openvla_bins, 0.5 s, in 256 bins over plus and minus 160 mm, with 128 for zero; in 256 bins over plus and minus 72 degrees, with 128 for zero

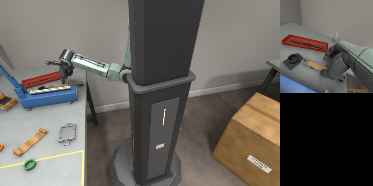R -505 -92 1101, -31 77 55, -23 -62 75, 40, tips 19 26 148, 31 86 150, 8 86 150, -13 48 79. Base. Camera 1508, 0 -76 -65

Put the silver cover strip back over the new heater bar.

131 142 141 131 136 118 90 128 128 128 128 128 128 128 128 128 128 128 128 128 128 128
